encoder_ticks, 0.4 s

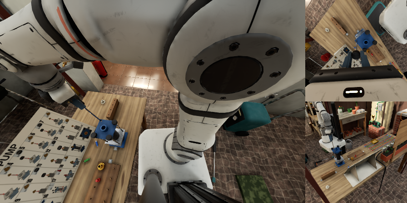R joints -71 6 100 -1 73 -61, 206 421 444, 2 -1 -100, -73 -68 -1, 25. Torso joints 532. Base. Camera -8 146 788, 52 -3 -85, -5 -100 0
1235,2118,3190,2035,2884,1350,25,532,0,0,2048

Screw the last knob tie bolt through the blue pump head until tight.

1236,2121,3202,2035,2869,1350,0,532,0,0,2048
